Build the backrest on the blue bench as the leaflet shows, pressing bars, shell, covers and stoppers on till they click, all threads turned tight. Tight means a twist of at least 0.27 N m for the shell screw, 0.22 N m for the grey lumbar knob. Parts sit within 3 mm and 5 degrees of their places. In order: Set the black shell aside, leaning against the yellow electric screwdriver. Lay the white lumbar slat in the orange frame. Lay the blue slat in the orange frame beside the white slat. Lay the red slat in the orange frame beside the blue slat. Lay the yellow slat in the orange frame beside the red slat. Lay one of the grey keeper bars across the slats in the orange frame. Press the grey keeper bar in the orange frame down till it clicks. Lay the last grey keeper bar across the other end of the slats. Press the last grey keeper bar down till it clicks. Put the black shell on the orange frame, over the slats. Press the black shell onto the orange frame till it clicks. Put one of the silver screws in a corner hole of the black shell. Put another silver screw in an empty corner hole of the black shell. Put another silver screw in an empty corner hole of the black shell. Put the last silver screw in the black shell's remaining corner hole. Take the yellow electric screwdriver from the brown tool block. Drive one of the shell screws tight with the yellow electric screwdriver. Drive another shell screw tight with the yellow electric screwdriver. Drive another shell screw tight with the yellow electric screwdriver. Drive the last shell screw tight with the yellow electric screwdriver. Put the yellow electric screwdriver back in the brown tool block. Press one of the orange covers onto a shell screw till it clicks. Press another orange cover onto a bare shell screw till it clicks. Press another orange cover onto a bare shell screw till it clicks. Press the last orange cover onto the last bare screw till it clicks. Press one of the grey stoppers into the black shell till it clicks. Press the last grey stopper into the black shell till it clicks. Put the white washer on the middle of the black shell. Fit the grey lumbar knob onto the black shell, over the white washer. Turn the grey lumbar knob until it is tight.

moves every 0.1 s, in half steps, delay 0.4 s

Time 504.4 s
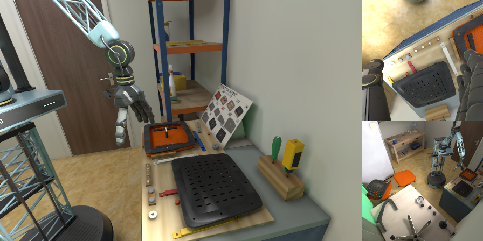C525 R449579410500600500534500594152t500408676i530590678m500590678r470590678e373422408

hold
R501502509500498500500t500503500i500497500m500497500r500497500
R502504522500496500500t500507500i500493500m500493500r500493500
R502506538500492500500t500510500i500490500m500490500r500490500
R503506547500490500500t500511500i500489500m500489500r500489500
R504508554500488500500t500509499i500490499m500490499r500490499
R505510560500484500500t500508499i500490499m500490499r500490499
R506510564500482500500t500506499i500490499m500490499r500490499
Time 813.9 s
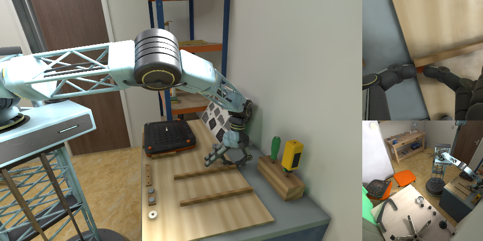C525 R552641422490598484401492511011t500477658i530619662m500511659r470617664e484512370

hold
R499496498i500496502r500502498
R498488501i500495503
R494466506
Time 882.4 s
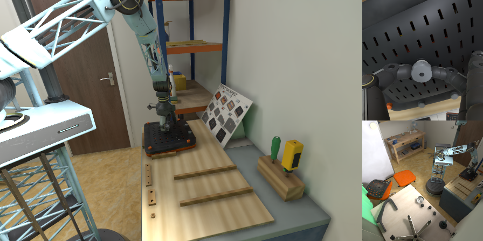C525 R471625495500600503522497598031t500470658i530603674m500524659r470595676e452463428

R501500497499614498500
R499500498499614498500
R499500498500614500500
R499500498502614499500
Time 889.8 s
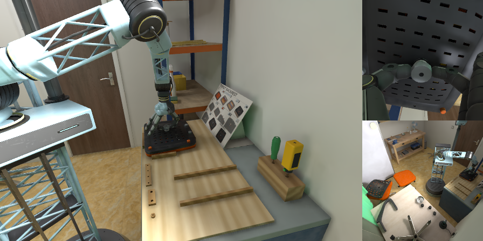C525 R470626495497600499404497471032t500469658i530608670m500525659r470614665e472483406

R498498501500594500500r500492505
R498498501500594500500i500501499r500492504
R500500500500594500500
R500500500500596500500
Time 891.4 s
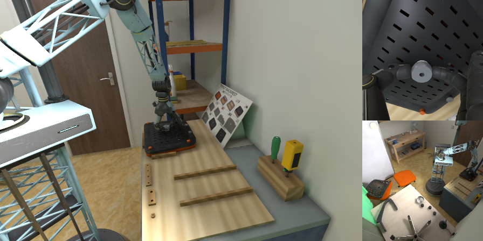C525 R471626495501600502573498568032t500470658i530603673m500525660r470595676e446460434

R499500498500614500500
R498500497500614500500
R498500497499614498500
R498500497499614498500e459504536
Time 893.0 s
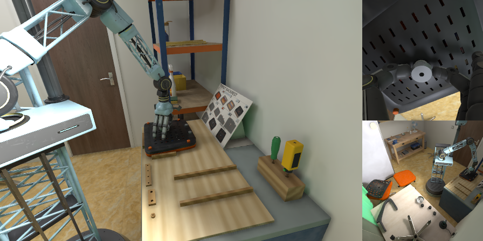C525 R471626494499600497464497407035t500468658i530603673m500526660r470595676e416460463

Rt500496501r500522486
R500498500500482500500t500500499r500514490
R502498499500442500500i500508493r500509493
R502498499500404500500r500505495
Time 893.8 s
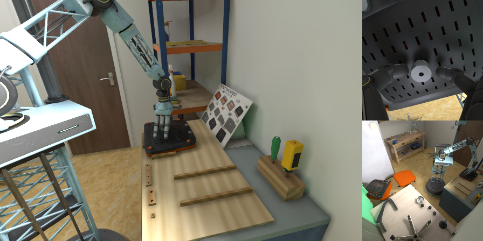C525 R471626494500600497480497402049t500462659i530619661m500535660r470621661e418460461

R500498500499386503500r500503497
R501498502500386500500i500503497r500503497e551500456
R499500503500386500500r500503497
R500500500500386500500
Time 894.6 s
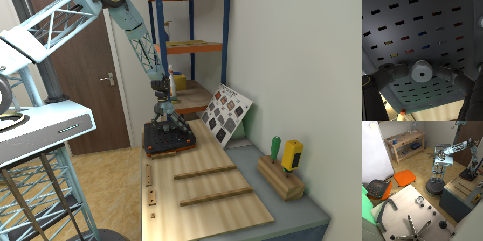C525 R471626495503600499600497496049t500463658i530622660m500535660r470617663e435458446

R497500499500394500500r500505496
R498498501500396500500r500505496
R499500498498398501500r500504496
R499500498498400501500
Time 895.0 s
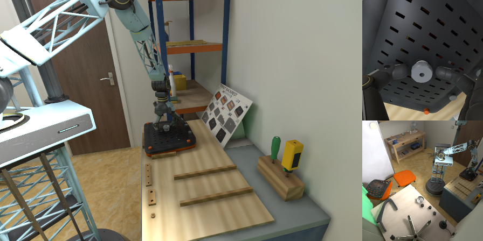C525 R471626495502600502572497569049t500463658i530622659m500535660r470619662e444460436

R499500498500402500500r500503497e548532451
R499500498501404502500r500503497
R499500498501404502500
R499500498500406500500
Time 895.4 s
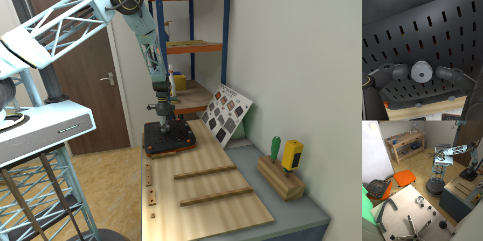C525 R471626495501600502506498600049t500463658i530622659m500535660r470622659e453463427

R497500499500406500500e534538463
R497500499500406500500r500503497e537542460
R501500497500408500500
R499500498500408500500
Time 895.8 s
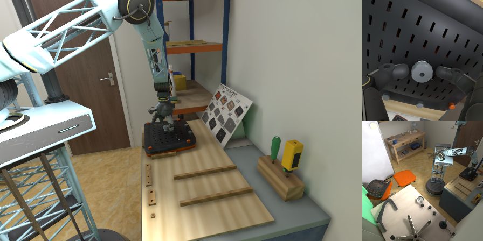C525 R470626495498600502448497585049t500463658i530622659m500535660r470621660e462470417

R497500499500408500500r500503497
R499500498500408500500
R501500497500410500500r500503497e520534479
R501500497500410500500r500503497
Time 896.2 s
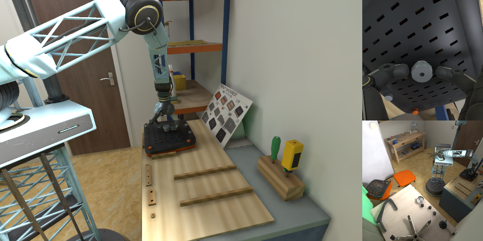C525 R470626495498600501404497527049t500463658i530622659m500535660r470620661e469477410

R502500499500426500500r500506494
R500500500500458500500
hold
hold
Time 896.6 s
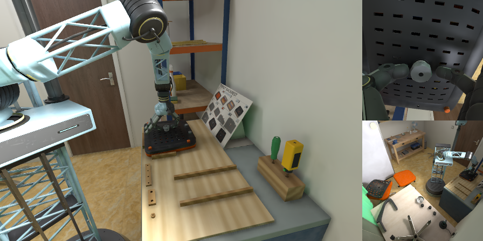C525 R470626495497600499407497463049t500463658i530622659m500535660r470618663e472484405

hold
Rt500503500i500502498m500497500
Rt500505500m500495500
hold
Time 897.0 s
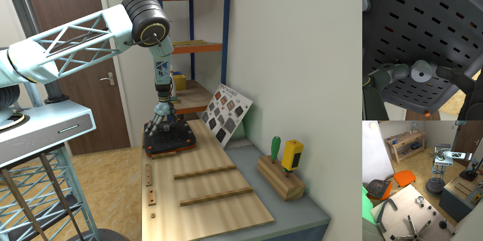C525 R470626495498600499421497439049t500463658i530622659m500535660r470619662e474487404

Ri500503497m500495500
Rm500495500
Rm500495500
Rm500495500
Rt500502499m500499499
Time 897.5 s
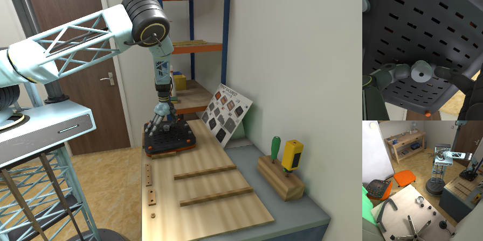C525 R470626495498600499420497440042t500466658i530621660m500531660r470619662e474486404

Rt500505498i500502498m500495498r500504496
Rt500507497i500498502m500491496r500499500
R497500499500516500500t500508497i500494505m500489495r500496503e492486510
R497498499500550500500t500509497i500492506m500488495r500495504
R498498501500580500500i500492506r500496503
R498498501500592500500i500494504m500489496r500498502
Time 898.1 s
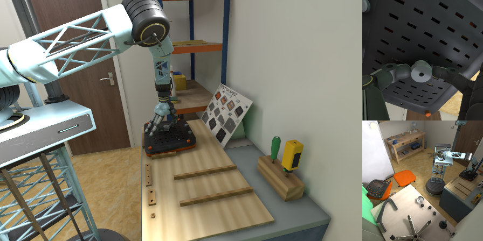C525 R470626495498600499420497440036t500467658i530620661m500526660r470619662e474486404

R498498501500592500500i500494504r500498501
R498498501500592500500
R498498501500592500500i500495503r500499501
R498498501500592500500
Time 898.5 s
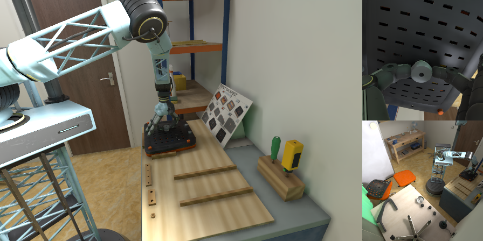C525 R470626495497600499406497467034t500468658i530613667m500525659r470611668e472483406

R498498501500594500500
R498498501500594500500i500496502e473470530
R501498502500596500500
R501500502500596500500
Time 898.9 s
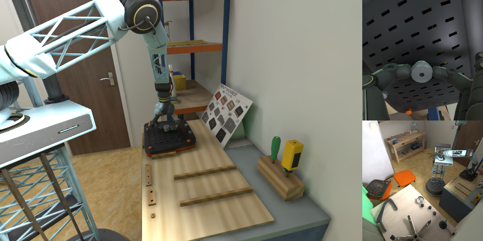C525 R470626495497600501405497531034t500469658i530607671m500526660r470605672e467476411

R500498500499596498500i500496502
R500498500499596498500
R500500500500598500500
R502498499500602500500i500497501
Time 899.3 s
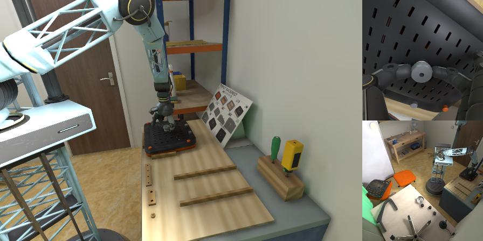C525 R470626495498600502445497584034t500469658i530603673m500526660r470608670e462470418

R502498499500604500500
R502498499499604498500
R502500499499606498500i500497501m500488495e456484543
R501500497500610500500
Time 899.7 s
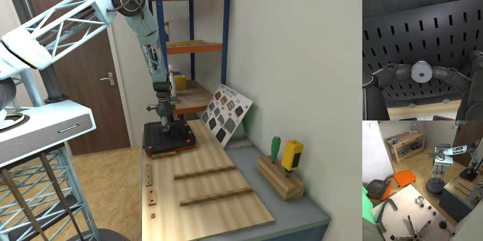C525 R471626495500600503511497599034t500469658i530599675m500526660r470608670e454464426

R501498497500614500500
R501498497500614500500
R501500497499614498500
R500500496499614498500
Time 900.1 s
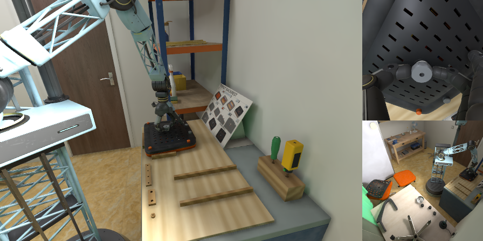C525 R471626495502600501576498566033t500469658i530596676m500526660r470608670e445460436

R498498497500614500500
R498500497500614500500
R498500497500614500500
R498498497499614498500
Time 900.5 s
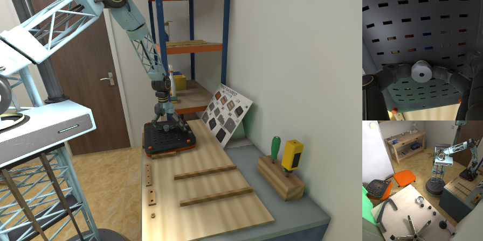C525 R471626495502600500599498490033t500469658i530595676m500526660r470608670e436458445

R498500497499614498500
R496500498499614498500
R496500498500614500500
R497500499500590500500t500504499m500494498
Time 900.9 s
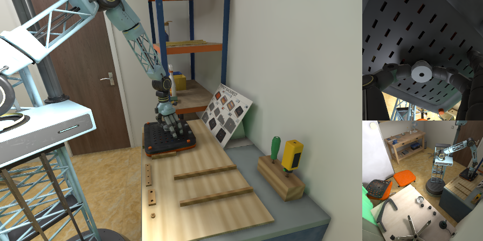C525 R472626494501600498561498421033t500469658i530594676m500526660r470608670e427458453

R497498499499546498500t500500501m500499500
R497498499499512498500t500499500m500501500
hold
R499500498t500499499m500501499
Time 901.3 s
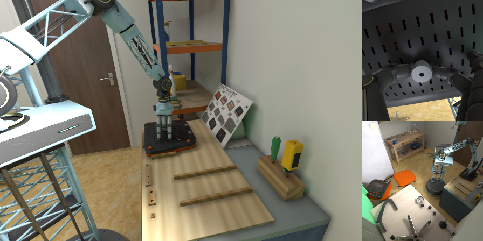C525 R471626494500600497494497400033t500469658i530594676m500526660r470608670e418460461

Rt500499499
Rt500495500i500502499m500505500r500501499
Rt500494502i500515492m500507500r500508494
Ri500517491r500512491
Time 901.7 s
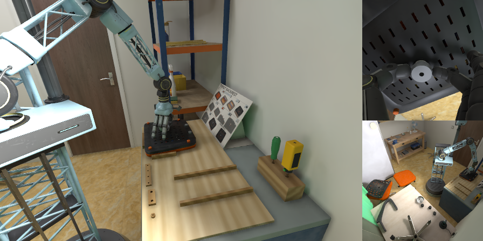C525 R471626494499600497464497407037t500467658i530594676m500527660r470608670e415461463

Rt500498500i500517490
R500500500500476500500t500501499i500516489r500509492
R500500500500432500500i500514490r500506495e531492474
R502500499500398500500i500510492r500505496
R503498498501386502500i500505496
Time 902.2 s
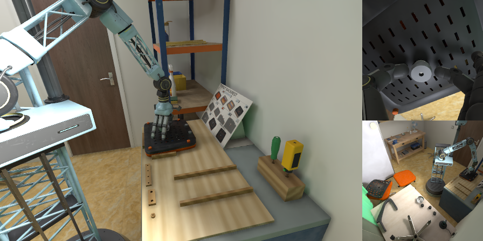C525 R471626494499600497464497407048t500462659i530605671m500533660r470614666e415461463

R500498500501386502500i500502498r500501499
R501500502500386500500i500504496
R501500502500386500500i500503497
R500500500500386500500i500503497
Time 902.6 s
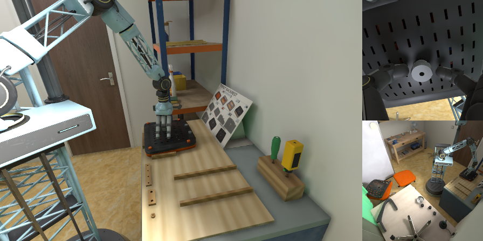C525 R471626494501600497504497400049t500463658i530623659m500534660r470624658e420459459

R500498500501386502500
R498498501501386502500
R501498502500386500500
R498500501500386500500
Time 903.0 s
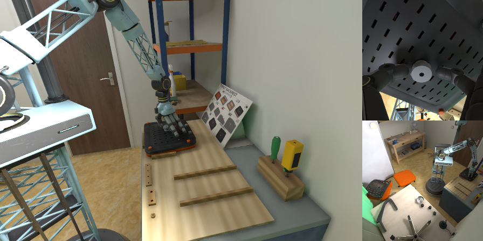C525 R472626494502600498568496427049t500463658i530623659m500534660r470624657e428458452

R498500501500388500500e555512448
R500500500501390502500
R500500500499392503500
R498500501498394501500
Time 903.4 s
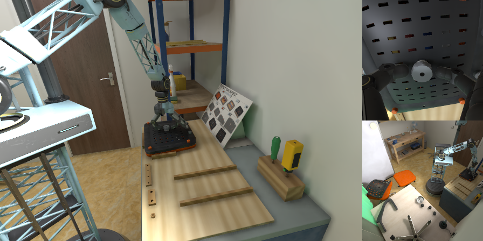C525 R471626495503600500599497510049t500463658i530622659m500534660r470625657e437458443

R496500500500396500500
R497500499501398502500
R499500498501400502500
R499500498500404500500
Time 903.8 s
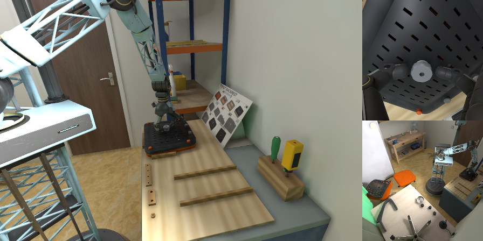C525 R471626495502600502562497578048t500463658i530622659m500534660r470625657e448461433

R497500499500404500500
R497498499500406500500
R499500498500406500500
R499500498500406500500e542544454
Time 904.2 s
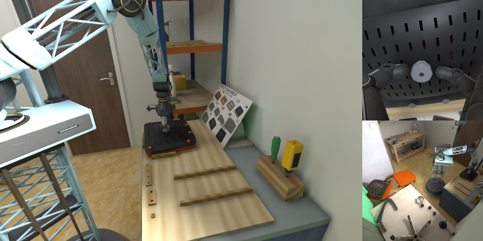C525 R471626495500600503493497600048t500463658i530622659m500534660r470625657e456466424

R499500498498406501500
R501500497500408500500
R499500498500408500500
R496502498500408500500
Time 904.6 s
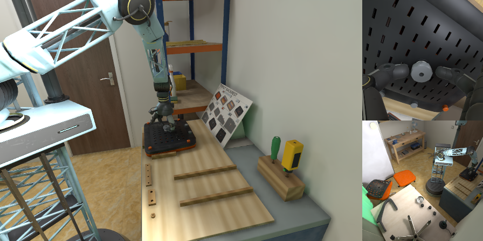C525 R470626495499600502439498579048t500463658i530622659m500534660r470625657e463471416

R501500497500410500500e521532476
R501500497500410500500
R501500497500408500500
R500500500500430500500
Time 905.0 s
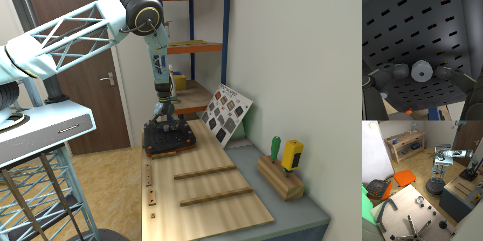C525 R470626495498600501403498524048t500463658i530622659m500535660r470625657e469479409

R500500500500466500500
hold
hold
Ri500502498
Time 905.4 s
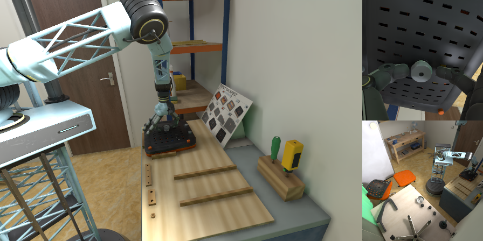C525 R470626495498600499412498452048t500463658i530622659m500535660r470625657e473485404

Rt500504500m500496500
Rt500505500m500495500
Ri500503497
Rm500495500
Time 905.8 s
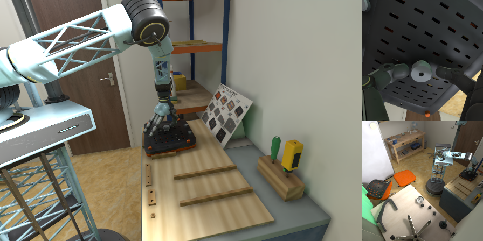C525 R470626495498600499421498439048t500463658i530622659m500535660r470625657e474486404

Rt500505499m500495500
Rt500506499m500495500
Rt500500499m500495500
Rt500499500m500499500
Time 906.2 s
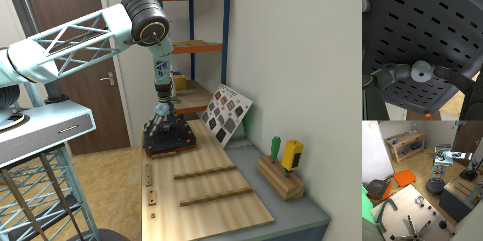C525 R470626495498600499420498440041t500466658i530621660m500530660r470625657e474486404

Rt500504498i500502498m500493497r500497503
Rt500511496i500499501m500486493r500493506
Rt500514494i500495504m500480490r500493506
Ri500493506r500492506
R497498499500522500500t500514495i500492506m500480491r500492506
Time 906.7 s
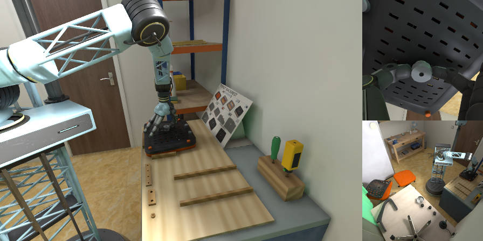C525 R470626495498600499420498440034t500468658i530621661m500526660r470625657e474486404

R497498499500558500500i500493505r500492506e493488509
R498498501500582500500i500495503r500492505
R498498501500590500500t500514494r500492505e479468524
R498500501500590500500i500501499m500480490r500492505
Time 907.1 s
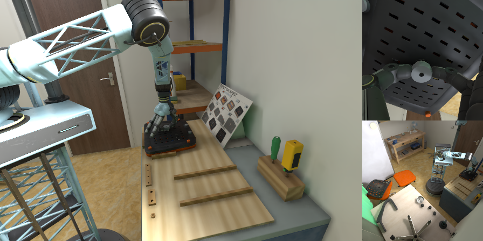C525 R470626495498600499420498440030t500470657i530615665m500524659r470616664e474486404

R498498501500592500500r500492505
R498498501500594500500
R498500501500594500500
R498498501500594500500
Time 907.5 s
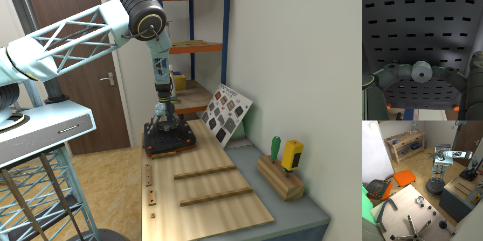C525 R470626495498600500401497485030t500471658i530605672m500524659r470608670e471482407

R498498501500594500500
R498500501500596500500
R500500500500598500500
R500498500500598500500
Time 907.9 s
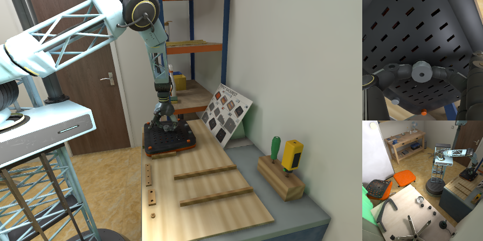C525 R470626495498600501417497556030t500471658i530603673m500524659r470600675e466475413

R500500500500598500500
R500500500500600500500
R500498500499602498500
R500498500499590498500
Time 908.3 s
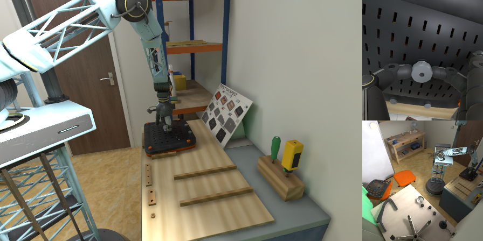C525 R471626495499600503471497596030t500471658i530603673m500524659r470600675e460469420

R500498500499574498500
R502500499500564500500
R502500499500560500500
R502498499500560500500
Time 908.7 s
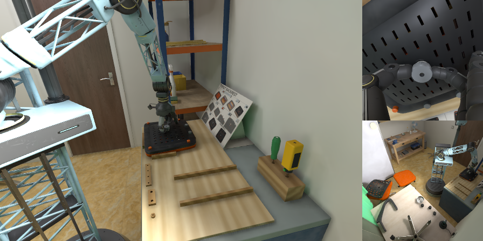C525 R471626495501600502541498591030t500471658i530603673m500524659r470600675e451463429

R502498499500560500500
R499498498500560500500e477492523
R499498498499560498500
R501500497499560498500
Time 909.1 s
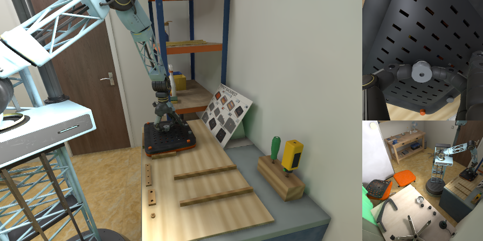C525 R471626495502600501577498564030t500471658i530603673m500524659r470600675e445460435

R499500498500560500500
R501498497500562500500
R499498498500562500500
R499498498499562498500
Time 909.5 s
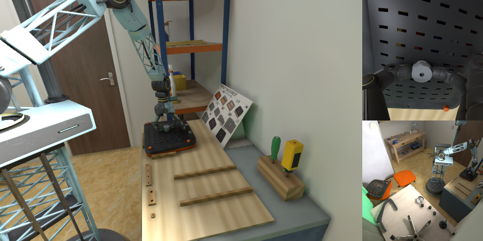C525 R471626495502600500597498526030t500471658i530603673m500524660r470600675e440459440

R501498497502562499500
R499498498502550499500
R500500500500498500500
hold
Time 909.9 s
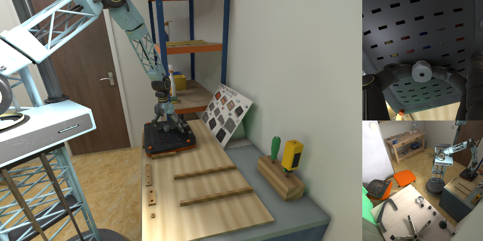C525 R471626495502600499599498483030t500471658i530603673m500524660r470600675e435458445

hold
hold
hold
R501498497500512500500
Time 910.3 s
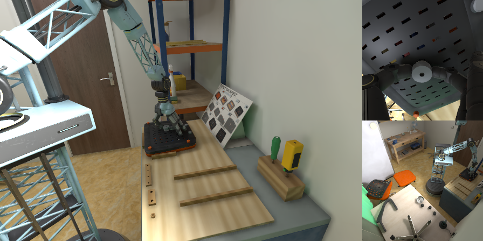C525 R471626495503600499593497464030t500471658i530603673m500524660r470600675e432458448

R501498497500522500500
R501498497500528500500
R501498497500528500500
R500500500500496500500
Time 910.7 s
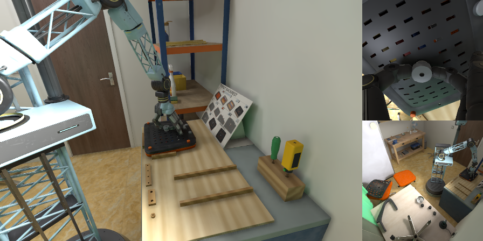C525 R471626495502600499595497468030t500471658i530603673m500524660r470600675e433458448

hold
hold
hold
hold
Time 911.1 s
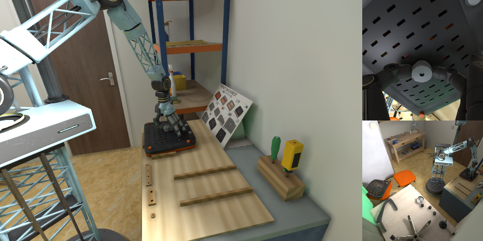C525 R472626494502600499588497453031t500471658i530603673m500524660r470600675e431458449

Rt500510496i500504498m500484493
Rt500503499i500501499m500494498
Rt500499500i500501500m500499500
Ri500499501m500501500
